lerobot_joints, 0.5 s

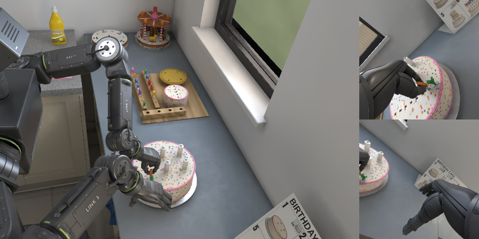R joints 130 72 -120 130 72 -69 62, 462 -261 1132, 0 0 -100, 100 0 0, 81, tips 13 -10 103, 18 89 104, 3 90 105, -11 90 102, -24 88 86. L joints 112 0 -122 103 65 -70 120, 494 -59 1013, 6 1 -100, -99 -14 -6, 0, tips 13 -30 104, 13 -46 106, 6 -37 56, -9 -34 50, -18 -34 45. Torso joints 783. Base. Camera 371 -753 1909, 20 72 -67, 98 -16 12
{"right_j1.pos": 129.7, "right_j2.pos": 71.8, "right_j3.pos": -119.9, "right_j4.pos": 130.1, "right_j5.pos": 72.1, "right_j6.pos": -68.8, "right_j7.pos": 61.5, "right_grip.pos": 100, "right_thumb_x.pos": 12.6, "right_thumb_y.pos": -10.4, "right_thumb_z.pos": 103.3, "right_index_x.pos": 17.7, "right_index_y.pos": 89.0, "right_index_z.pos": 104.3, "right_middle_x.pos": 3.3, "right_middle_y.pos": 89.6, "right_middle_z.pos": 105.3, "right_ring_x.pos": -10.5, "right_ring_y.pos": 89.9, "right_ring_z.pos": 102.2, "right_little_x.pos": -23.7, "right_little_y.pos": 87.8, "right_little_z.pos": 85.8, "left_j1.pos": 111.8, "left_j2.pos": 0.0, "left_j3.pos": -122.2, "left_j4.pos": 103.2, "left_j5.pos": 64.6, "left_j6.pos": -69.8, "left_j7.pos": 119.8, "left_grip.pos": 0, "left_thumb_x.pos": 12.7, "left_thumb_y.pos": -30.0, "left_thumb_z.pos": 104.2, "left_index_x.pos": 13.5, "left_index_y.pos": -46.5, "left_index_z.pos": 105.7, "left_middle_x.pos": 5.8, "left_middle_y.pos": -37.2, "left_middle_z.pos": 55.9, "left_ring_x.pos": -8.6, "left_ring_y.pos": -34.3, "left_ring_z.pos": 49.9, "left_little_x.pos": -17.7, "left_little_y.pos": -33.9, "left_little_z.pos": 45.4, "t1.pos": 783.1, "forward.pos": 0.0, "left.pos": 0.0, "turn_left.pos": 0.0}

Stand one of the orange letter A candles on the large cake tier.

{"right_j1.pos": 129.7, "right_j2.pos": 71.8, "right_j3.pos": -119.9, "right_j4.pos": 130.1, "right_j5.pos": 72.1, "right_j6.pos": -68.8, "right_j7.pos": 61.5, "right_grip.pos": 100, "right_thumb_x.pos": 12.5, "right_thumb_y.pos": -10.3, "right_thumb_z.pos": 103.3, "right_index_x.pos": 17.8, "right_index_y.pos": 89.0, "right_index_z.pos": 104.3, "right_middle_x.pos": 3.3, "right_middle_y.pos": 89.6, "right_middle_z.pos": 105.3, "right_ring_x.pos": -10.6, "right_ring_y.pos": 89.9, "right_ring_z.pos": 102.2, "right_little_x.pos": -23.7, "right_little_y.pos": 87.8, "right_little_z.pos": 85.8, "left_j1.pos": 110.2, "left_j2.pos": -0.6, "left_j3.pos": -123.2, "left_j4.pos": 102.6, "left_j5.pos": 63.0, "left_j6.pos": -69.5, "left_j7.pos": 120.9, "left_grip.pos": 0, "left_thumb_x.pos": 13.6, "left_thumb_y.pos": -36.3, "left_thumb_z.pos": 102.3, "left_index_x.pos": 14.6, "left_index_y.pos": -40.6, "left_index_z.pos": 103.1, "left_middle_x.pos": 5.7, "left_middle_y.pos": -37.1, "left_middle_z.pos": 55.8, "left_ring_x.pos": -8.8, "left_ring_y.pos": -34.5, "left_ring_z.pos": 49.8, "left_little_x.pos": -17.3, "left_little_y.pos": -33.9, "left_little_z.pos": 45.2, "t1.pos": 783.1, "forward.pos": 0.0, "left.pos": -0.1, "turn_left.pos": 0.0}
